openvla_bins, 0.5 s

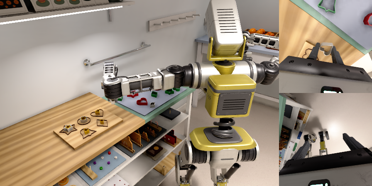R 607 -139 1348, 3 89 46, 100 -4 1, 110. L -163 40 1325, 3 88 47, 92 16 -35, 38. Base. Camera 722, -3 -88 -47

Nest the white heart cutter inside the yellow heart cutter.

128 128 128 128 128 128 255 108 136 114 130 194 162 76 128 128 128
